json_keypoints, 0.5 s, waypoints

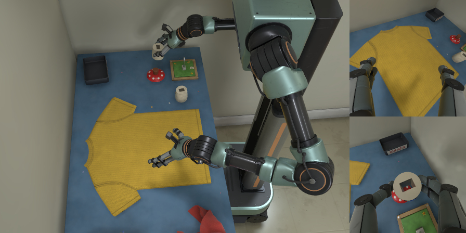R 393 -292 145, 68 -15 -72, -22 -98 0, 46, tips 0 -33 145, 12 28 146, -12 32 147. L 360 242 187, 54 -45 -71, -54 -83 12, 126, tips 0 75 145, 12 -74 147, -12 -74 147. Base. Camera 348 899 1321, -2 -57 -82, -100 1 1
{"right": {"points": [311.8, -274.5, 231.9, 400.2, -260.2, 145.5, 385.9, -324.5, 145.3], "thumb": [0.0, -33.0, 145.2], "index": [11.5, 27.7, 146.4], "middle": [-11.5, 32.3, 146.9]}, "left": {"points": [294.9, 296.0, 272.3, 320.2, 180.7, 196.2, 399.0, 302.3, 178.1], "thumb": [0.0, 75.1, 145.5], "index": [11.5, -74.1, 146.5], "middle": [-11.5, -74.1, 146.5]}, "base": [0.0, 0.0, 0.000]}

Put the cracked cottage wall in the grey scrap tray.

{"right": {"points": [509.5, -277.4, 209.7, 595.1, -261.7, 123.2, 588.8, -312.6, 123.0], "thumb": [0.0, -22.2, 142.5], "index": [11.5, 18.1, 144.5], "middle": [-11.5, 24.3, 144.7]}, "left": {"points": [295.5, 296.1, 272.0, 320.6, 180.7, 196.0, 399.5, 302.3, 177.7]}, "base": [-0.2, 0.0, 0.000]}
